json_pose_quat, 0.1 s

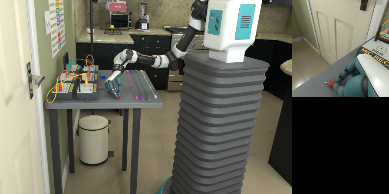R 459 -224 868, -13 56 -82, 97 23 1, 0, tips 16 40 123, 16 56 126, 7 44 67, -10 42 60, -21 40 54. Base. Camera 914 995 1338, -43 -84 -34, -90 44 6
{"arm": {"position": [0.459, -0.224, 0.868], "rotation": [0.236, -0.590, -0.748, -0.191], "gripper": 0.000, "thumb": [0.016, 0.040, 0.123], "index": [0.016, 0.056, 0.126], "middle": [0.007, 0.044, 0.067], "ring": [-0.010, 0.042, 0.060], "little": [-0.021, 0.040, 0.054]}, "base": [0.000, 0.000, 0.000]}

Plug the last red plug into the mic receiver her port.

{"arm": {"position": [0.464, -0.212, 0.867], "rotation": [0.242, -0.603, -0.732, -0.206], "thumb": [0.016, 0.046, 0.121], "index": [0.017, 0.051, 0.124]}}
